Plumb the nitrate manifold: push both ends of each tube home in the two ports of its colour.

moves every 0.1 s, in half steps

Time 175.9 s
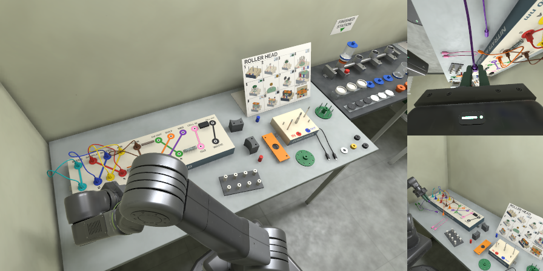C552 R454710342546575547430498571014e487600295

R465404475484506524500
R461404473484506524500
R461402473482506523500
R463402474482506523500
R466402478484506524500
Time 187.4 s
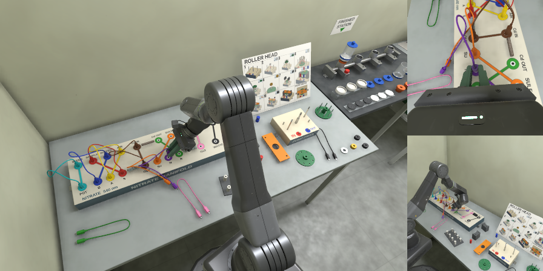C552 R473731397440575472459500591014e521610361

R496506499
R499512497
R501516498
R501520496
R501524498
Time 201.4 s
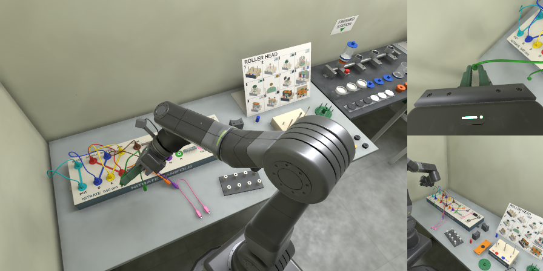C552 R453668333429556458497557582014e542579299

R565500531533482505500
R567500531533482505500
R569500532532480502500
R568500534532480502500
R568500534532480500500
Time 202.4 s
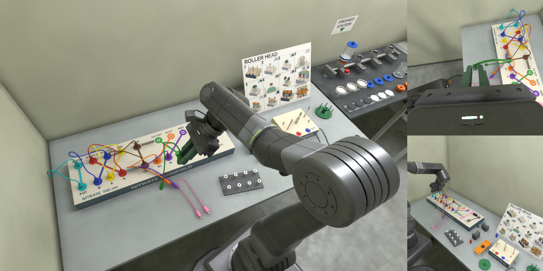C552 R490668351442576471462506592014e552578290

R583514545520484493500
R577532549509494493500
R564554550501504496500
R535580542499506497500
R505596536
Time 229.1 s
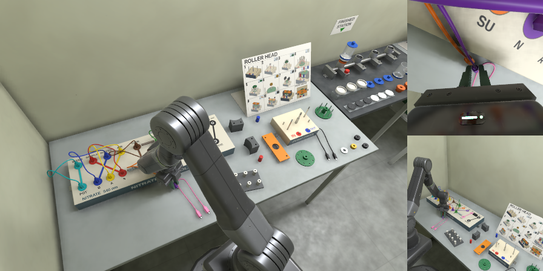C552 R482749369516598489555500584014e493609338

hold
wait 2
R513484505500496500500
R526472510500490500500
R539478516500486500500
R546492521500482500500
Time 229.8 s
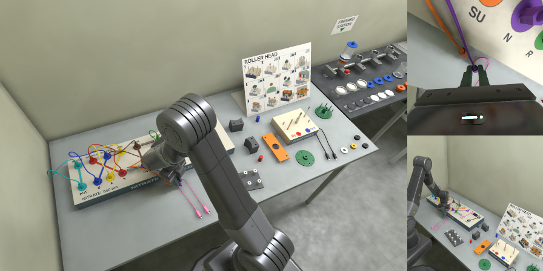C552 R486746371517598490549500587014e497606338

R544506520500482500500
R535514514500486500500
R522516509501492498500
R513514505503496499510
R506508502502498501500
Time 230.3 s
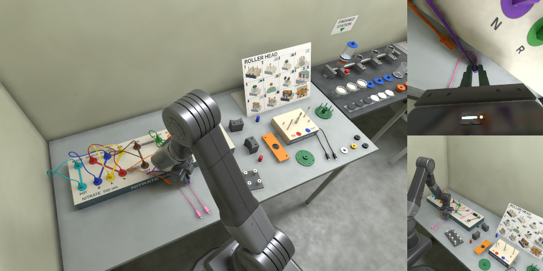C552 R494749375518598492539500592014e499608342

R503502499
hold
hold
hold
hold
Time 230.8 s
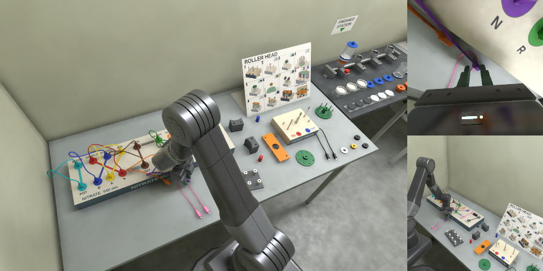C552 R495749375518598492539500592024e499608343

hold
hold
hold
R494470500502502501500
R481442499506506500500
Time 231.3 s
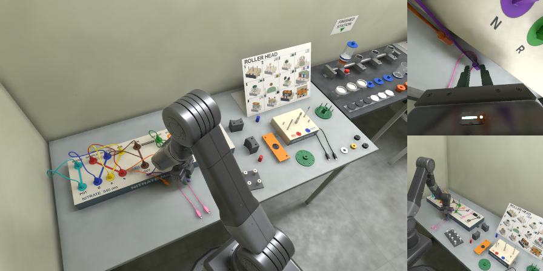C552 R494747375518598493540500592024e500607341

R463434491517514500500
R444442484523520501500
R429456478526522500500
R425472476525520502500
R434486477523518503500
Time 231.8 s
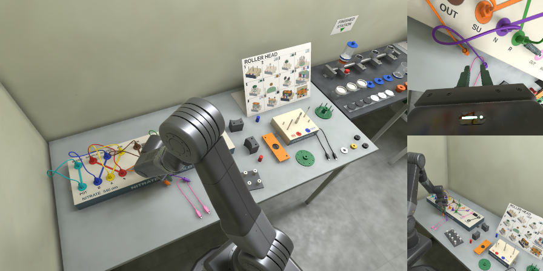C552 R478734371518598510554482582024e499599326

R449494482516514502500
R471500491508508501500
R493500497
hold
hold
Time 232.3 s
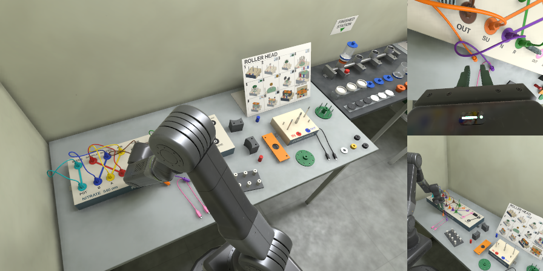C552 R471733369518597517560476576024e495600322

hold
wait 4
R504498501
hold
hold
hold
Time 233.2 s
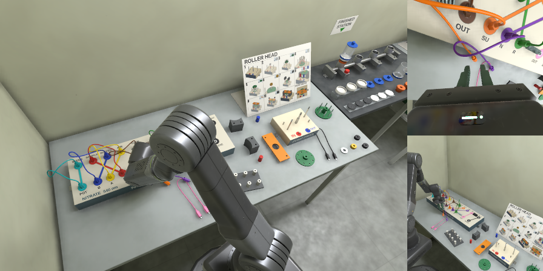C552 R471733369518597516560476576024e495600322

R504516500504498500500
R507534503510496497500
R509546506514494497500
R510546508515494500500
R510542508511496500500
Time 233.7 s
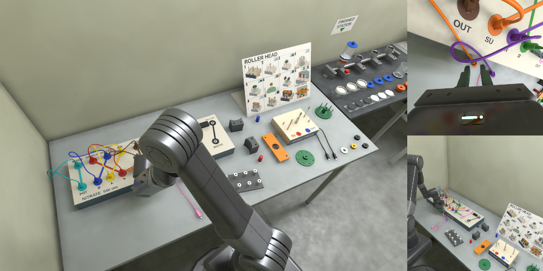C552 R472742371519595526556468576024e489605325

R508536507507498499500
R507526505504498500500
R506516502
R506506502
R502502501
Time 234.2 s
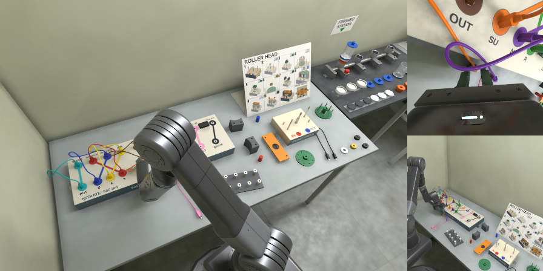C552 R474749372519594529555465576024e486610328

hold
R500498500500500500476
R502498501
hold
hold
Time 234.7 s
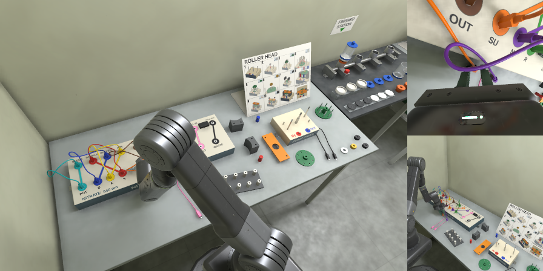C552 R474749372520594529555465576017e485610328

hold
hold
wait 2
R492472488501498503500
R482448475499496502500
R469436464496484500500
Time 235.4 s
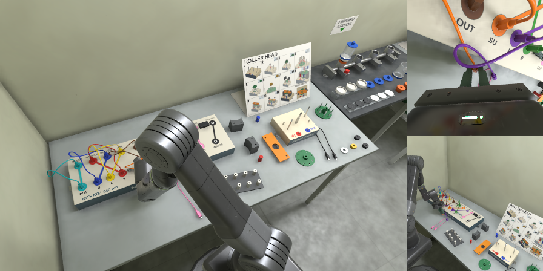C552 R471743370518594530554465576014e488606324

R456438460492472503500
R449432466490468504500
R450426475487468506500
R455418493487470512500
R464412514485474516500
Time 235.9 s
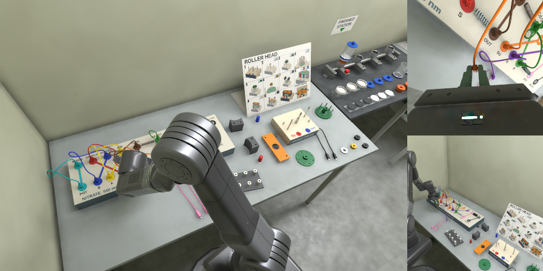C552 R458724363505597524532476592014e499595313

R480418544484480517500
R495432567486484518500
R511454584485488516500
R523474591486488514500
R531488594487488516500
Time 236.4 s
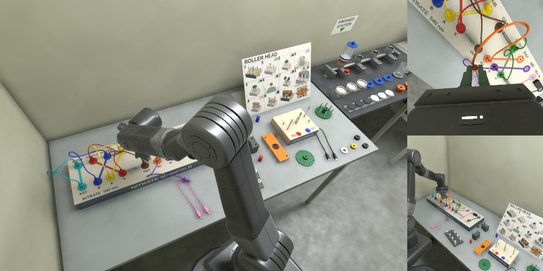C552 R457709378488599510522493597014e511591321

R536492592486488518500
R541494590490486520500
R546494588493484523500
R552494584496484526500
R555496583499484530500
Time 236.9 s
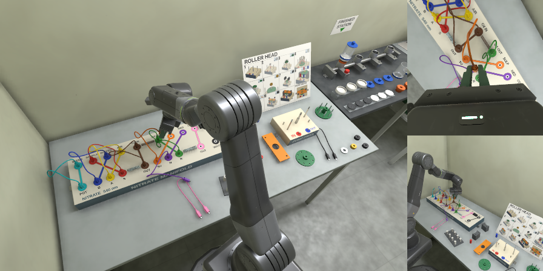C552 R469707406466594497507506600014e519595339

R557500579502484531500
R556504574504484532500
R552518569507484531500
R545538559507482531500
R527564539504484527500
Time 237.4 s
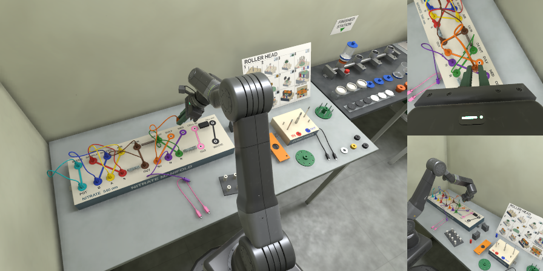C552 R484711426441580493490502599014e530605358

R506582517501486520500
R477586499498492510500
R454576490
R445548486
R451518487
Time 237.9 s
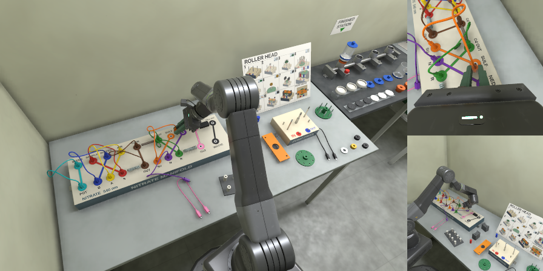C552 R477731427434574488483501599014e526618370

R471502491
hold
hold
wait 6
R499498497
R497496497
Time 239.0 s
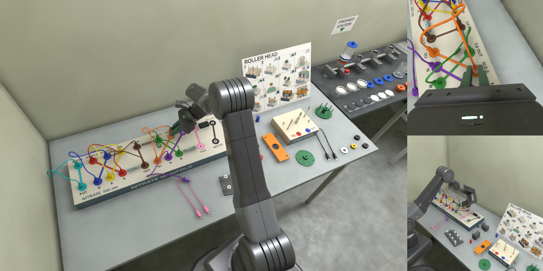C552 R473732426434574488484501599014e524619370

hold
hold
hold
R498504499
R498512499
R498518499
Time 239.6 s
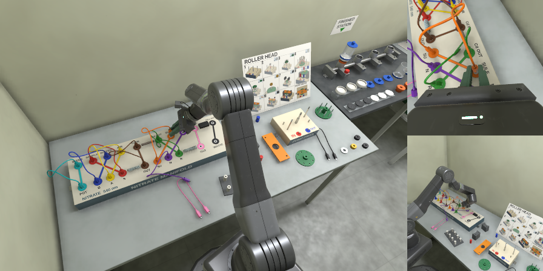C552 R473733426434574488484501599014e523620370

R501520498
R501524498
R499532497
R499538497
R499544497
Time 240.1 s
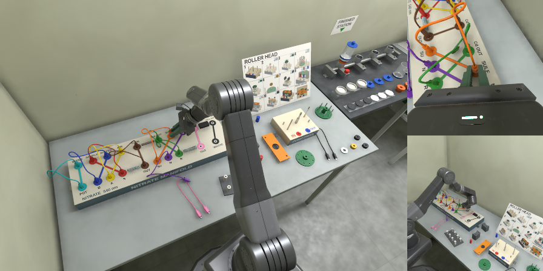C552 R473736426432572489483500599013e523622373

R497542497500500494500
R497534497
R497516497
R497498497
R497492497
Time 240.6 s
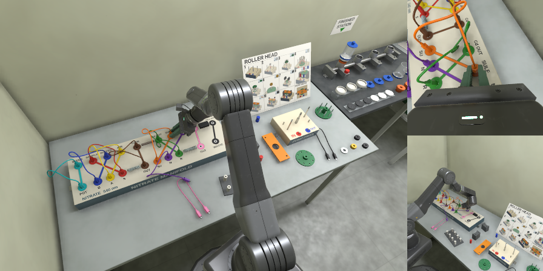C552 R473736426433573488483501599013e523622372

hold
hold
hold
R499494497
R499496497500500500511
R499498497
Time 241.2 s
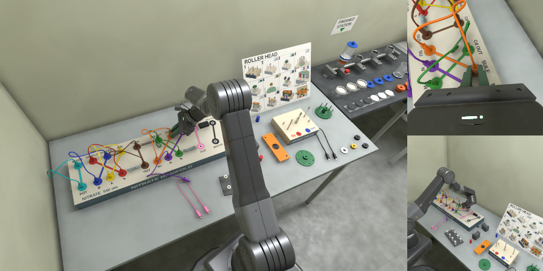C552 R473736426434575488483501599013e523621372

hold
hold
R503494497
R521474496
R541454490501502498500
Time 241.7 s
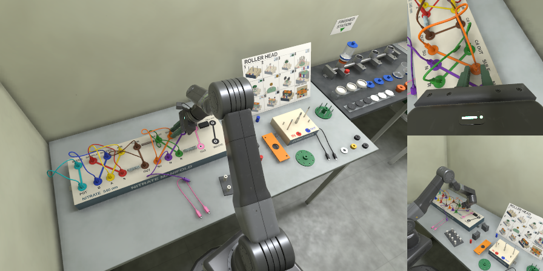C552 R474734426434575488483501599024e524620371

R549448475496508488500
R550452457492514477500
R545458447490518470500
R543462442491518468500
R541464437494518467500
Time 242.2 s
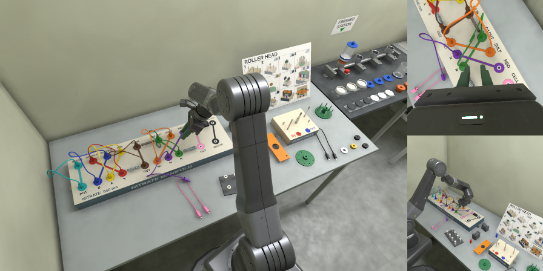C552 R488721413452587491499510599024e528604356

R540466432494518467500
R541464430496518466500
R543464427500518468500
R541462420505518467500
R536466417508516469500
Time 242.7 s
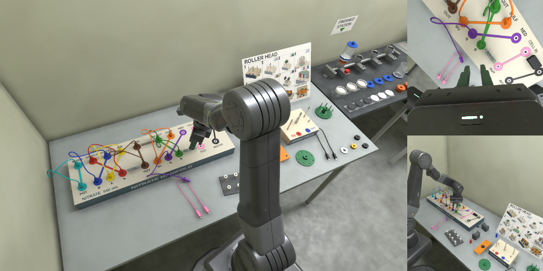C552 R498712396476597496518509598024e529590333

R505484429512510470500
R470510445512504470500
R453546462510502470500
R456574471509504467500
R473588470509504467500
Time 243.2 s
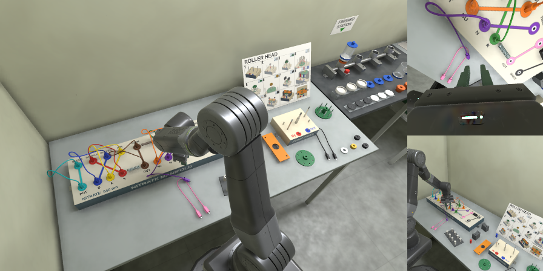C552 R491721381509599507524491597024e518590326

R491586464508504471500
R503570465505502478500
R507550473502500486500
R506526485499500493500
R504508495499500497500
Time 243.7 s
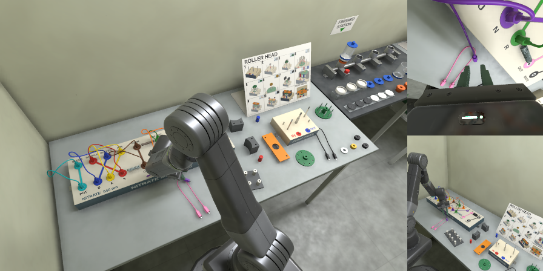C552 R492736375525596509523485596024e502599330

hold
R501498498
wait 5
R502500501
hold
hold
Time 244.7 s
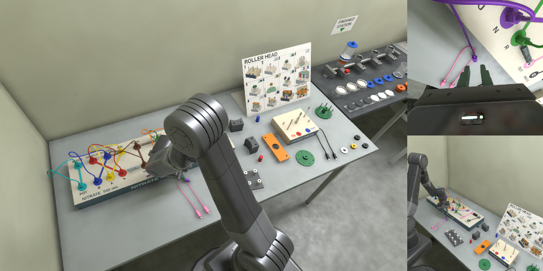C552 R492736375525596509522485596024e501600331

R503498499
hold
R504502500
R512520498
R520540499
R516552502
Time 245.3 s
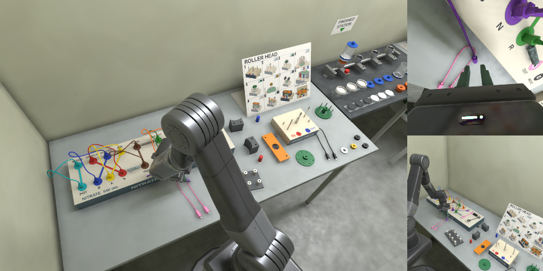C552 R494742375525596509522485596024e500602333

R509552506501500498500
R500540506
R496524505
R497510501
hold
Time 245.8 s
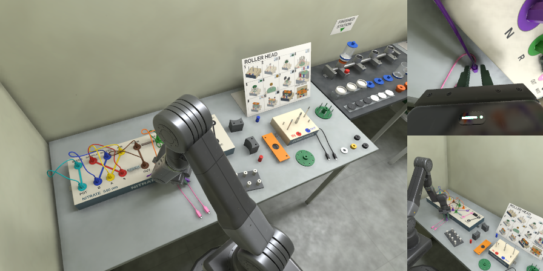C552 R494750376526596509522485596024e494609339

hold
R501498498500500500476
hold
hold
hold
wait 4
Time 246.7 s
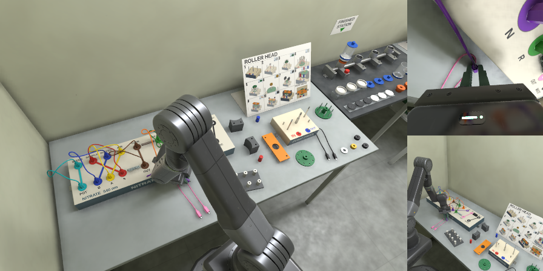C552 R494750376526596509522485596014e494609339

R510472496499500504500
R518440492499498508500
R517414494498494516500
R509402499497490524500
R502396505497488529500
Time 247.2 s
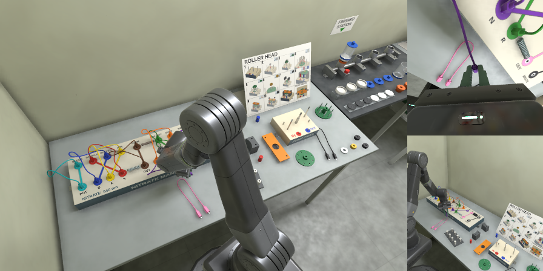C552 R496730375511599509519490598014e509595330

R496396511497488529500
R485400526496488531500
R476410542496486531500
R466432564496486531500
R459454580496486531500
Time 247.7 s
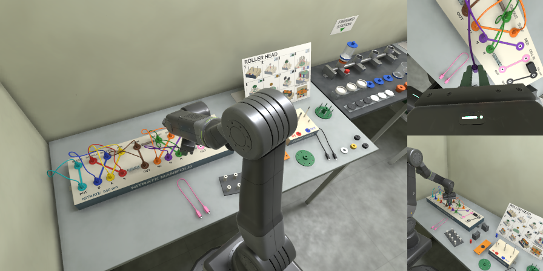C552 R490707387481598505509496600014e528585321

R469474593495486533500
R487486601495488533500
R509494601498488532500
R523500598498488532500
R533504593498488532500
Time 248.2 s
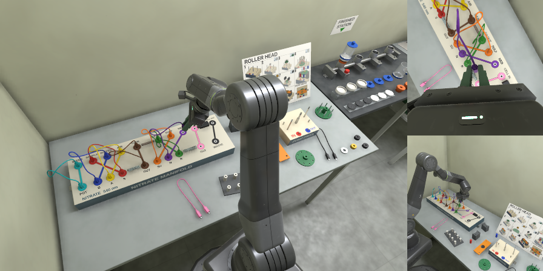C552 R490704412455589499498501600014e531593341

R539512589497488529500
R540526583497488529500
R535542574497488529500
R518566551497488529500
R500584526498490527500
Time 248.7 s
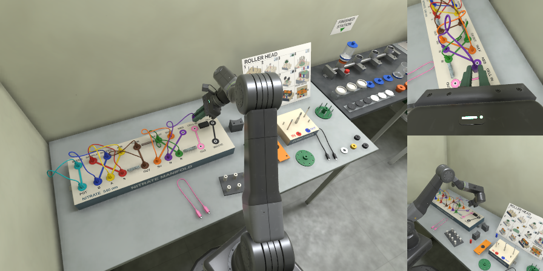C552 R499717434431571488485501599014e539611367

R476588505500494517500
R456578491500498506500
R446548485
R451520487
R469504492502500501500
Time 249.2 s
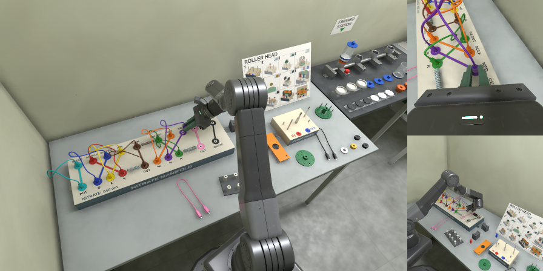C552 R487732433427567487483501599014e534623376

hold
hold
hold
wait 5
R500496496
hold
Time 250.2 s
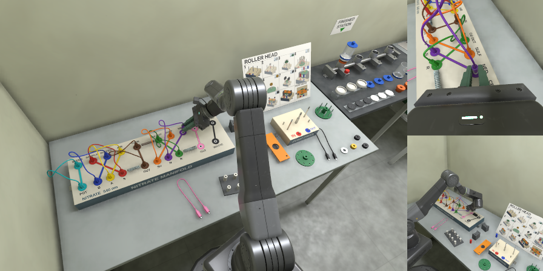C552 R487731433427567487483500599014e534623376

R497498497
hold
hold
R501498498
hold
R499504497
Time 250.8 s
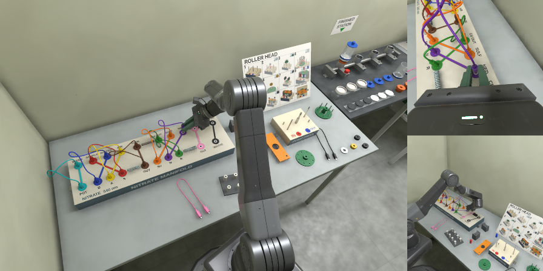C552 R487732433427567487483500599014e534623376

R499512497
R499518497
R499520497
R498524499
R498532499
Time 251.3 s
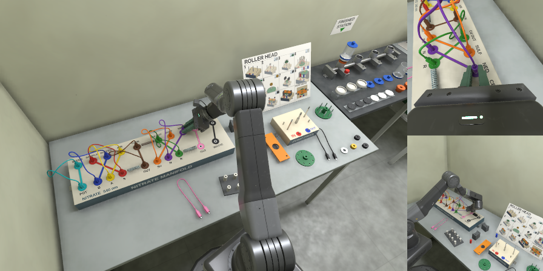C552 R487735432426566487483500598014e533625378

R498538499
R498538499
R499538497
R499534497
R497516497
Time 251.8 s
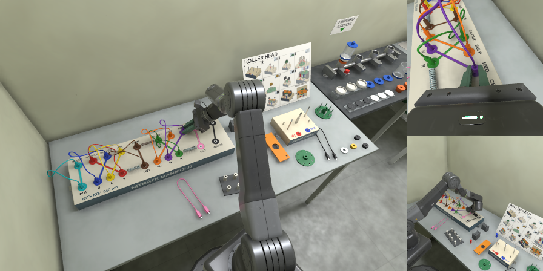C552 R487736433425565487483500599014e534627379

R497498497
R497494497
R499494497
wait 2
R499496497
R499498497500500500510
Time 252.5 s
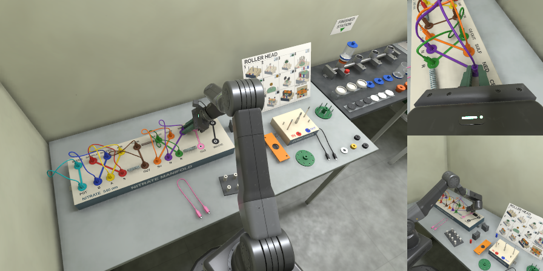C552 R487736433427567487483500599014e533625378

hold
hold
hold
R505496498
R523478496499502497500
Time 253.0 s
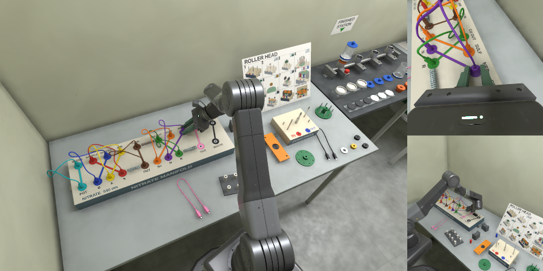C552 R487736432427567487483501599024e533625378

R541460490499504493500
R542462470493510484500
R533476451489514474500
R517488442487516469500
R510496439487516469500
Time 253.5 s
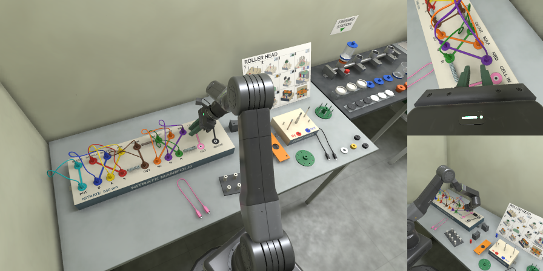C552 R495728425436576488492509599024e534612367

R507500440487516469500
R507500440487516467500
R505502439487516469500
R506502438489516470500
R507502440487516469500
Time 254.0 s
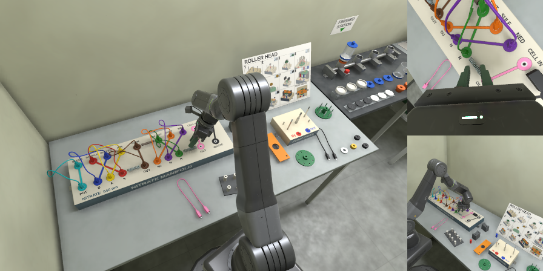C552 R497729407462591485514522597024e527604356

R507502440487516469500
R507502440487516469500
R506502438487516469500
R505502439487516469500
R507504440487516469500
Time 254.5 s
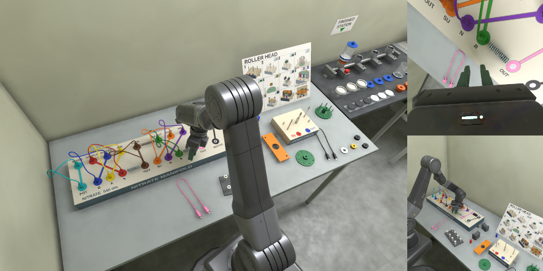C552 R499730391487596477536526590024e520600348

R507504440487518469500
R507504440489518470500
R507504440487516469500
R507506440487516469500
R507508440487516469500
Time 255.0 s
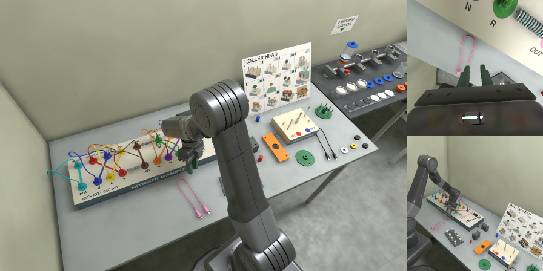C552 R500731375510593465557523579024e512601344

R507508440486516471500
R507510440486516471500
R509512441487516469500
R508512443487518469500
R506514442489518470500
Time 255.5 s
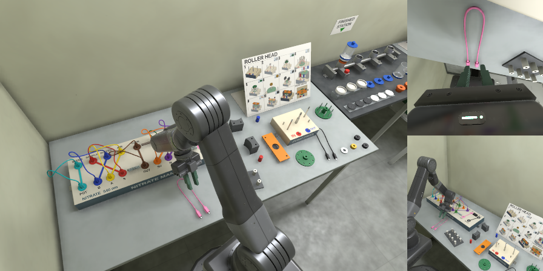C552 R502734359530582451574513566024e503607344

R507516445488516471500
R507518447487514473500
R505518455490512477500
R504514463492510482500
R503508477495506491500
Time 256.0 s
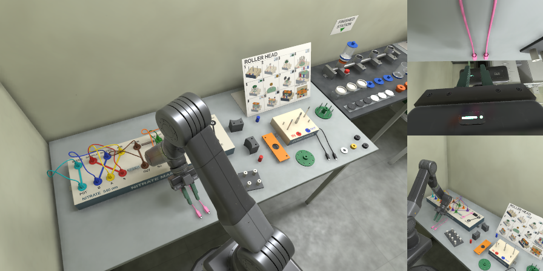C552 R503739346540568439583500555024e494615346

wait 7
R503500499
hold
hold
R502500501
hold
